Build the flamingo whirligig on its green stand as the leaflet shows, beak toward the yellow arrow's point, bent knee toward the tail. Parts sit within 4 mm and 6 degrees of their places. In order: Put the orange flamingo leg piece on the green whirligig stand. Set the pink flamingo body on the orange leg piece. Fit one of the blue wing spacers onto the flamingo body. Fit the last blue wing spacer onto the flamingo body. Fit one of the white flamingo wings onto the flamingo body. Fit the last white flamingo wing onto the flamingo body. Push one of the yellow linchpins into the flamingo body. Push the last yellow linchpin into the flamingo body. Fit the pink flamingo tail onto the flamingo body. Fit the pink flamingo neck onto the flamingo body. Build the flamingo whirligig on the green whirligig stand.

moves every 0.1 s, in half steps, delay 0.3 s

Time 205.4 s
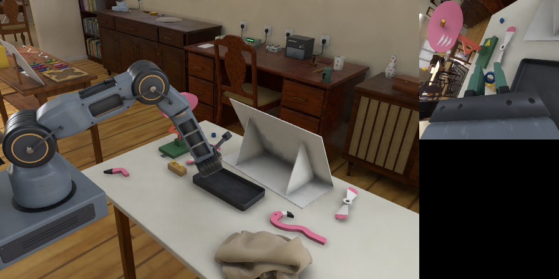C528 R497659532489524596580560494021e462575465

R480468563532490518500
R480466563532490518500
R479466561530490519500
R477466559530490519500
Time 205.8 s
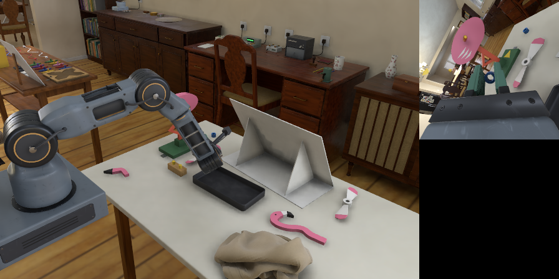C528 R493652545480500598571569514021e461583472

R478468557530490519500
R482472549527492516500
R486476537522494513500
R489484523516496509500
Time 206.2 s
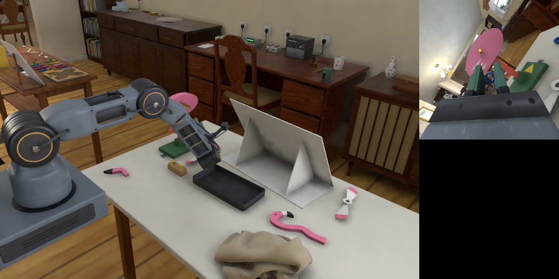C528 R489645558474476593560572535021e458592480

R494492513
R498498505503500501500
hold
hold
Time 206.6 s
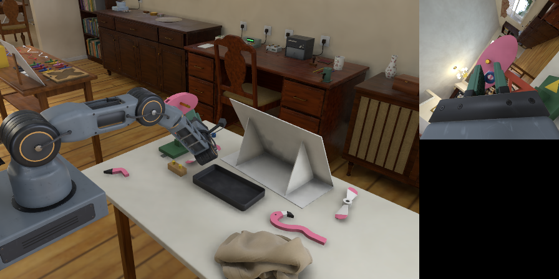C528 R486640566472458586551570550021e454600485

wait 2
R503498501
R503494503
R506492504
R506490506
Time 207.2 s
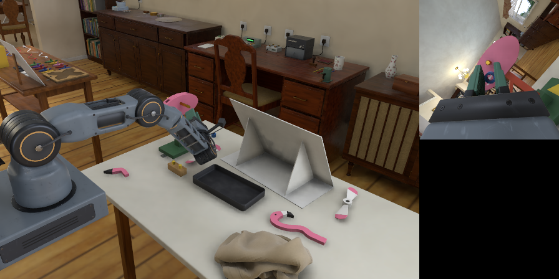C528 R485639567472457586550570551021e454601485

R505490507
R504490505498502501500
R504490505
R506490504
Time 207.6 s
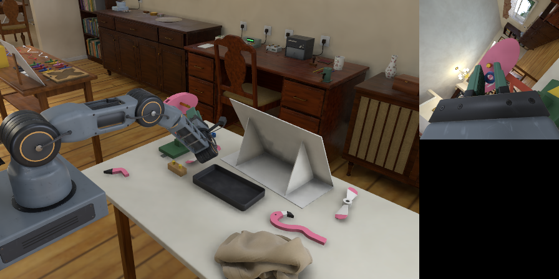C528 R486638568472457586550570551021e454601485

R506490506
R505490507
R504492505
R504492505
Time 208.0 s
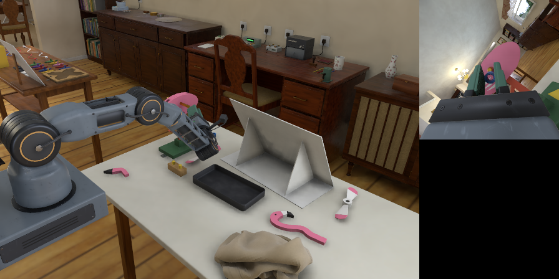C528 R487636569473458587550570550021e454599485

R504492505
R500494506
R495496508
R491500510
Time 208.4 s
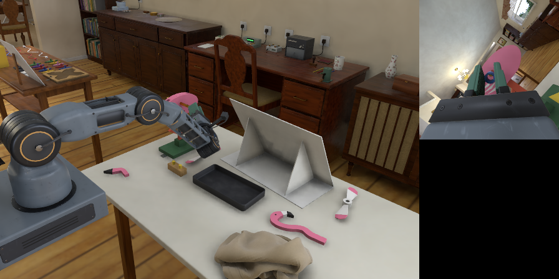C528 R488634570473458586550570550021e454599485

R491500510
R492500507
R492500507
R492500507
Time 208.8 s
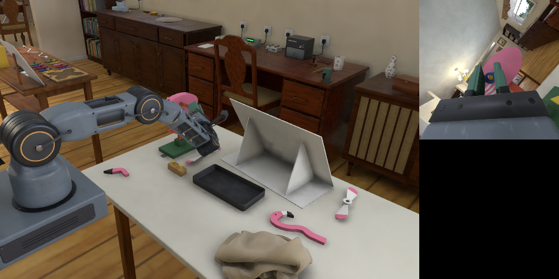C528 R487633572473458587550570550021e453599486

R493500509499500498500
R493500509
R490500508
R490500508
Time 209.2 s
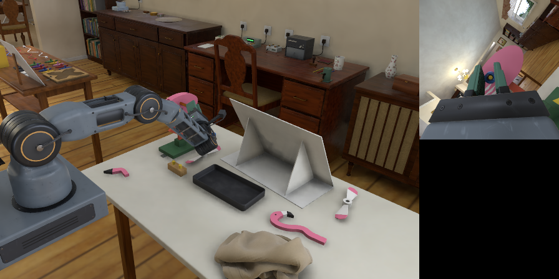C528 R486633573473458587550570550021e452599487

R493498509
R493498509
R492500507
R490500508
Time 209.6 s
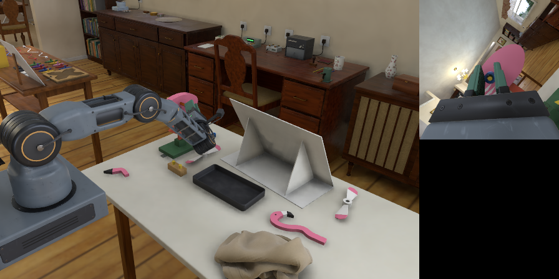C528 R484633575473458587551570550021e451599488

R493500509
R493500509
R492500507
R490500508
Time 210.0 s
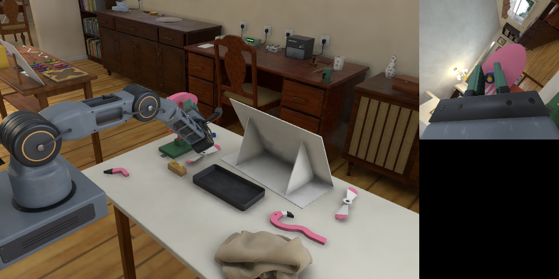C528 R482633577473458587551570550021e450598489

R491500510
R493500509
R492500507
R492500507
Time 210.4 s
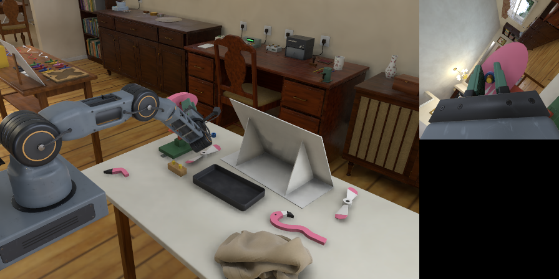C528 R480633579473458587551570550021e449599490

R491500510
hold
hold
hold
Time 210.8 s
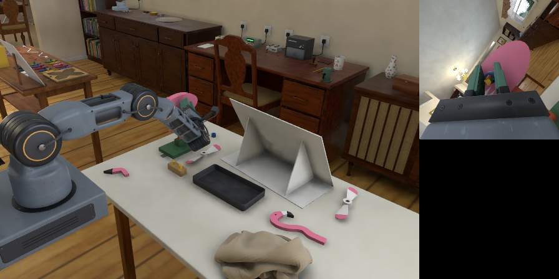C528 R479633581473458587551570550021e448599491

R500500500500500500517
hold
hold
hold
hold
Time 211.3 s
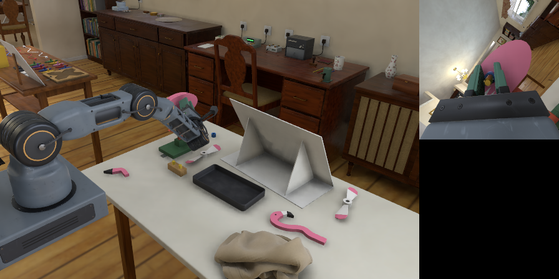C528 R478633581473458587551570550021e448599491

hold
hold
hold
hold
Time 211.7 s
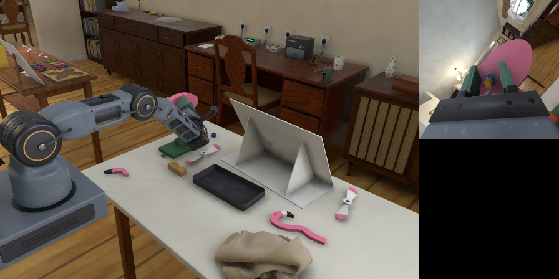C528 R478633581473458587551570550038e448599491

hold
hold
hold
hold
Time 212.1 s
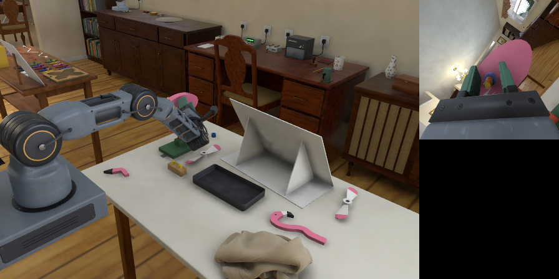C528 R478633581473458587551570550038e448599491

hold
R497512486
R495524470
R490538448497500497500
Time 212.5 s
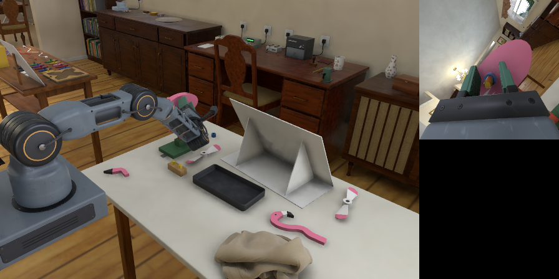C528 R478633581473458587551570550038e448599491

R481546435493500492500
R461546429487500481500
R442542434482502475512
R425538446478502470500
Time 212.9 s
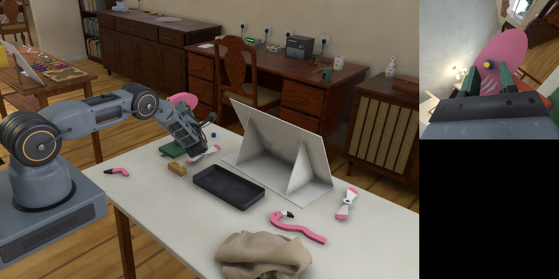C528 R476639574472460587552570549038e449598490

R413536459476500468500
R404534469476500468500
R401534472476500468500
R399534473476500470500
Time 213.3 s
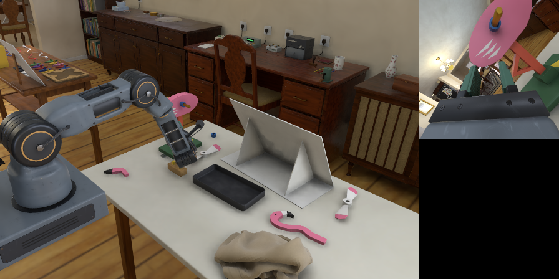C528 R464648562469478592565566538041e451587487

R401534472476500468500
R404534471476498468500
R408534470476498470500
R412532468476498470500
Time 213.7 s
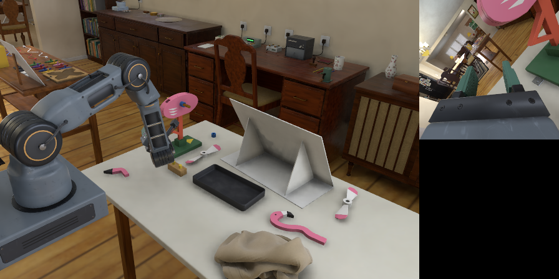C528 R443655556468501595579556526050e444575489

R416530467476498470500
R420528467477498472500
R425526468480498473500
R442520474484498478500
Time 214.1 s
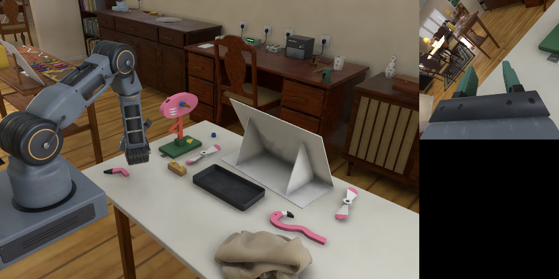C528 R424662550470524592590540518050e435567493

R459514481488498485500
R480506490494498494500
hold
hold
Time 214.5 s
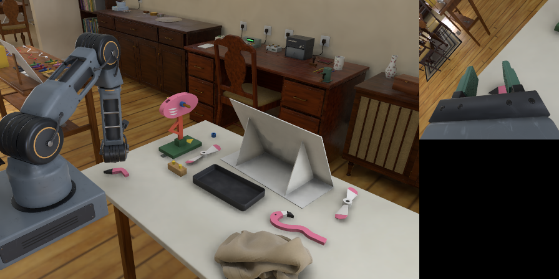C528 R410667544475541588595527514050e423562497

R502500499500500500500
hold
R500500500 B506500496
B517500489
B530499479
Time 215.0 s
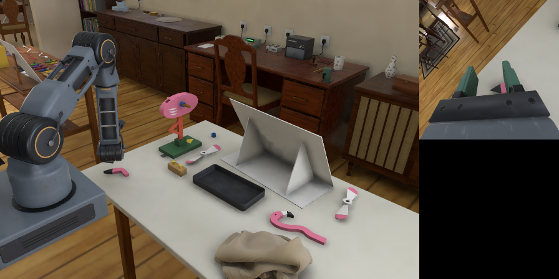C528 R409668543476543587596525514050e420562498

B541499471
R503500501 B551498465
B558498462
R504500501 B564497457
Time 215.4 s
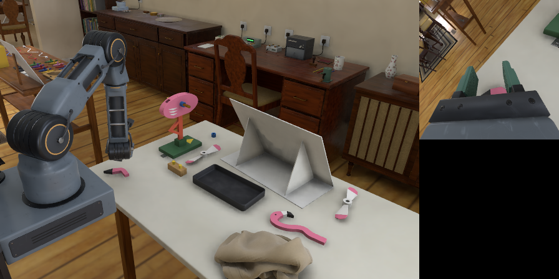C528 R420668548479543588596525510050e427562501

B567497455
B567497455
B566497458
B561498460
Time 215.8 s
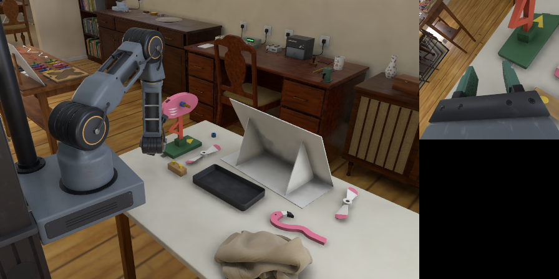C528 R453668559490543590597525499050e453562511

B554498465
B545499470
B535499477
B523499485
